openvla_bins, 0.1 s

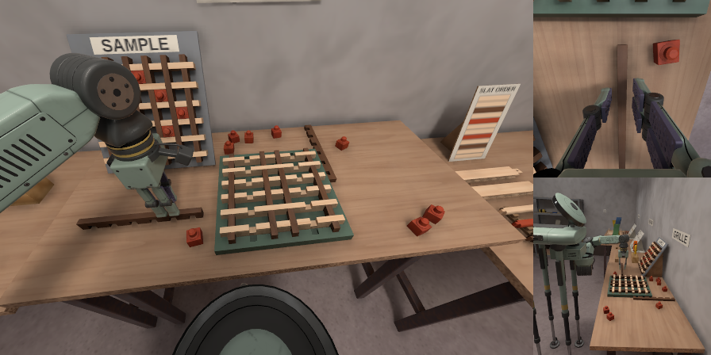R -212 53 434, 0 68 73, 12 72 -68, 27. Base. Head -7 47. Camera 415, 0 -68 -73

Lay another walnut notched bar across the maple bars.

129 131 131 128 128 128 58 128 128 128 128 128
